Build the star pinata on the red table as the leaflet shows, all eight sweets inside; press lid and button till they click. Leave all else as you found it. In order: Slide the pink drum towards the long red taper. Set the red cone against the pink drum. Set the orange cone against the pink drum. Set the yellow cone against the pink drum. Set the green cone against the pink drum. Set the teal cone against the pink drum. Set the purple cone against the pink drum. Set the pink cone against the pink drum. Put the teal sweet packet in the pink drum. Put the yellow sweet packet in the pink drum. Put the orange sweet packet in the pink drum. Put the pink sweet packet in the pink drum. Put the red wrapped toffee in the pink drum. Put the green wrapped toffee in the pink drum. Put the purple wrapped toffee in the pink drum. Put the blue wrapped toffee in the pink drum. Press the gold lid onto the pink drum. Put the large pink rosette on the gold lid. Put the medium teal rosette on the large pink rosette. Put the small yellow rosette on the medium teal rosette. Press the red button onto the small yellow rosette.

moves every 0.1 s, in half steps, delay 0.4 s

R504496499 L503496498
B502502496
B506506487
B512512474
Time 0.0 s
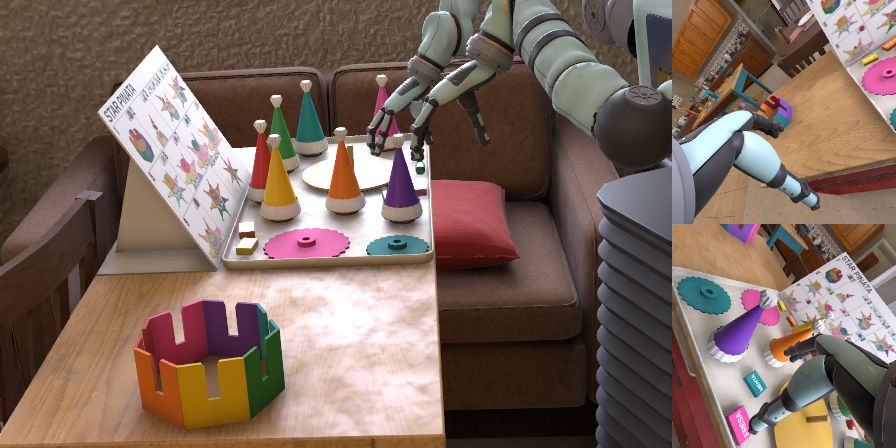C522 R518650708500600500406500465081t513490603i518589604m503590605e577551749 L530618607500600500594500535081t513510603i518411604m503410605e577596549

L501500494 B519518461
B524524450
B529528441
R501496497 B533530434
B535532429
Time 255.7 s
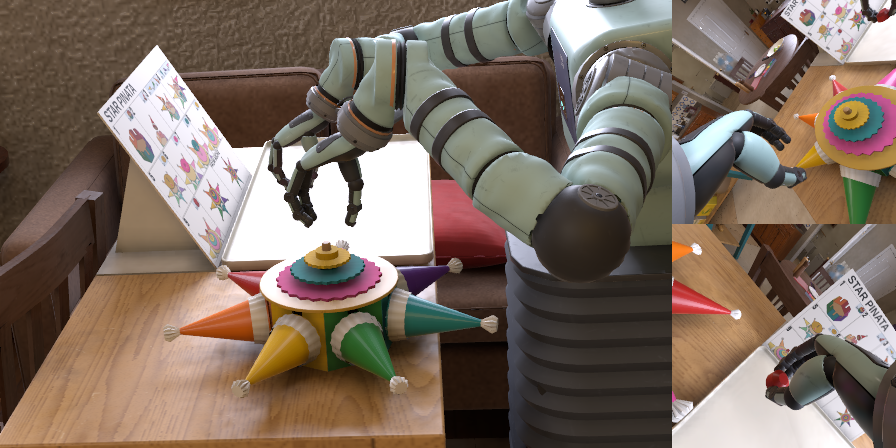C522 R475644650500600501400500498018t512522604i517553605m503552605e523614722 L489621558500600500595500469037t513485605i518436605m503436605e550603493

R520478399498468501500
R520478399498470501500e481498420
R521478400499472498500e486498417
R523480399497472499500
R522484402498476501500
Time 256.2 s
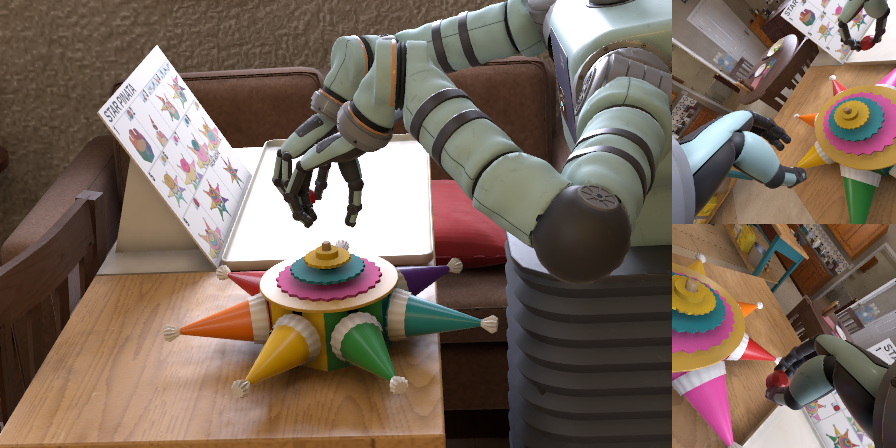C522 R479638622500600500406500466018t512522604i517553605m503552605e514612704 L489621558500600500595500469037t513485605i518436605m503436605e550602493

R519488409498480501500
R517498433498488501500
R513508459
R507508483
hold
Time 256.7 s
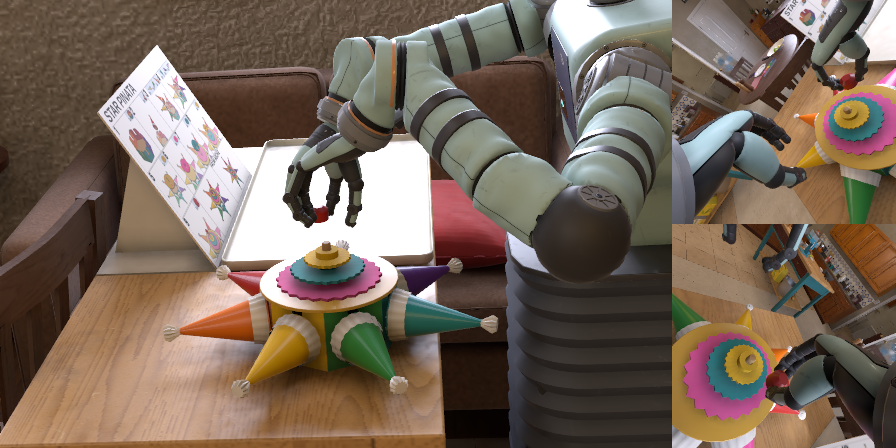C522 R485634594500600501417501444018t512522604i517553605m503552605e510610681 L489621558500600500595500469037t513485605i518436605m503436605e550602493

hold
hold
hold
hold
hold
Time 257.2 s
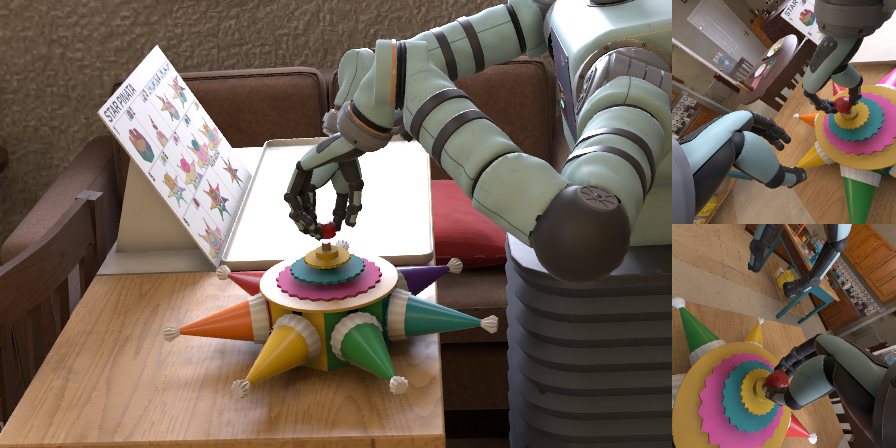C522 R486636585500600500419500441018t512522604i517553605m503552605e510610672 L489621558500600500595500469037t513485605i518436605m503436605e550602493

R503498505
hold
R502496503
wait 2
R501502502497500499500t503522492i500484494m501494498
R501506502t503523492i500483494
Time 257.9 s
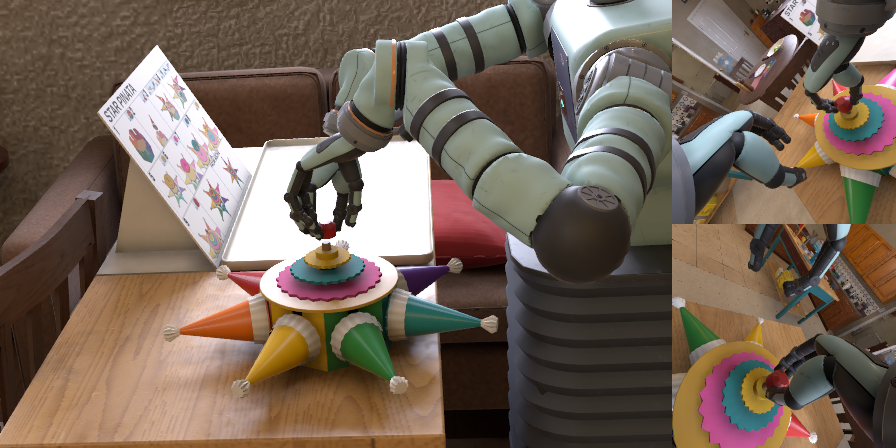C522 R486636586500600500419500441018t512522604i517553605m503552605e510610672 L489621558500600500595500469037t513485605i518436605m503436605e550602493

R502508503
R504508502m500493497
R503510501m500492497
R501514502
R501514502
R502510503
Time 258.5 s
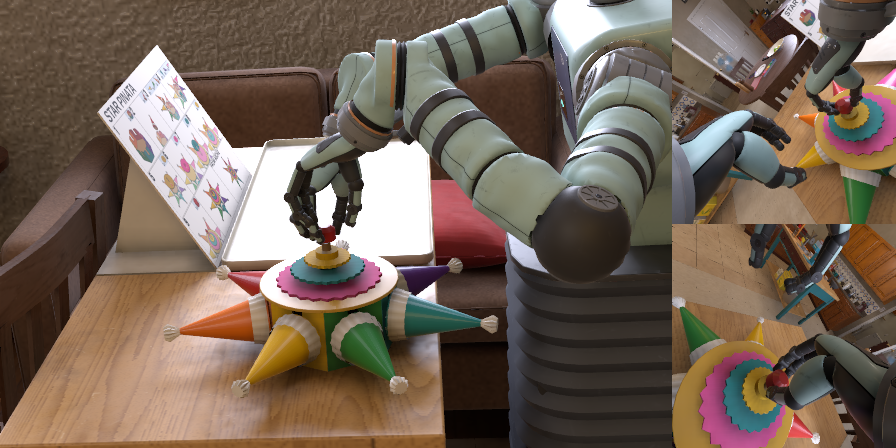C522 R486638586500600499419499441017t512523604i520552606m503553605e511612673 L489621558500600500595500469037t513485605i518436605m503436605e550602493

R504504502
hold
Rt504523492i497485494m501493497
hold
hold
